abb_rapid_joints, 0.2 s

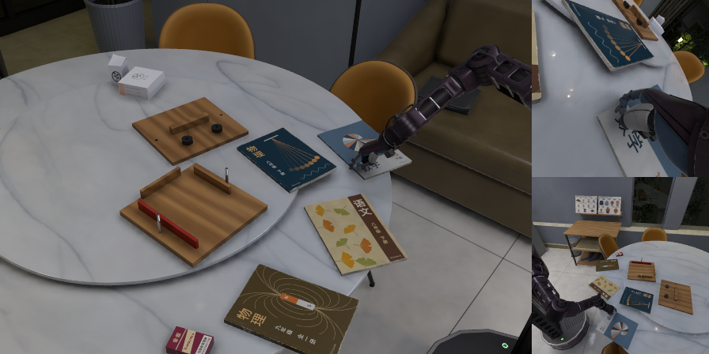R joints 42 83 -81 98 36 -43 86, 388 -468 -12, -8 6 -100, 78 -62 -9, 0, tips 28 65 80, 24 92 102, 4 34 54, -8 31 49, -19 31 46. Torso joints 657. Base. Camera 798 809 1020, -6 -77 -63, -100 6 2
MoveAbsJ [42.4,83.2,-81.4,98.3,36.0,-42.8,86.2], vmax, fine, tool0;
g_MoveTo 0.0;
Set_thumb [27.7,65.5,79.7];
Set_index [24.3,92.3,101.9];
Set_middle [4.5,33.6,54.0];
Set_ring [-8.3,31.4,49.3];
Set_little [-18.5,31.4,46.0];
Set_torso [656.9];
Set_base [0.0,0.0,0.0];

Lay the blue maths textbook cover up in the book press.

MoveAbsJ [42.0,83.9,-81.5,99.9,35.4,-43.3,87.3], vmax, fine, tool0;
Set_thumb [27.7,66.1,79.8];
Set_index [23.6,90.8,102.5];
Set_middle [4.5,33.7,54.0];
Set_ring [-8.5,31.8,49.7];
Set_little [-18.4,31.4,45.9];
Set_base [0.1,0.2,0.0];
